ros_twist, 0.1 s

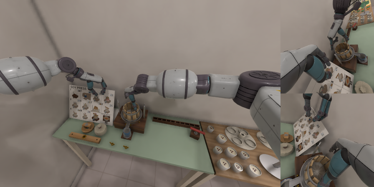R 695 141 229, 0 4 -100, 77 63 2, 86, tips 22 -14 152, 21 130 153, 8 54 93. L 683 356 310, 1 0 -100, -62 78 -1, 20, tips 22 -38 153, 33 -78 154, 9 -78 155. Base. Head 6 38. Camera 156 9 745, 78 8 -62, 11 -99 0

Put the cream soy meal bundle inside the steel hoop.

right_twist: {linear: {x: -0.005, y: -0.001, z: 0.099}, angular: {x: 0.00, y: 0.00, z: 0.00}}
right_gripper: {position: 0.085}
right_thumb: {thumb_x: 0.000, thumb_y: 0.000, thumb_z: 0.000}
right_index: {index_x: 0.000, index_y: 0.000, index_z: 0.000}
right_middle: {middle_x: 0.000, middle_y: 0.000, middle_z: 0.000}
left_twist: {linear: {x: 0.001, y: 0.103, z: 0.212}, angular: {x: 0.00, y: 0.00, z: 0.00}}
left_gripper: {position: 0.020}
left_thumb: {thumb_x: 0.000, thumb_y: 0.000, thumb_z: 0.000}
left_index: {index_x: 0.000, index_y: 0.000, index_z: 0.000}
left_middle: {middle_x: 0.000, middle_y: 0.000, middle_z: 0.000}
cmd_vel: {linear: {x: 0.000, y: 0.000}, angular: {z: 0.00}}
head: {pan: 0.00, tilt: 0.00}
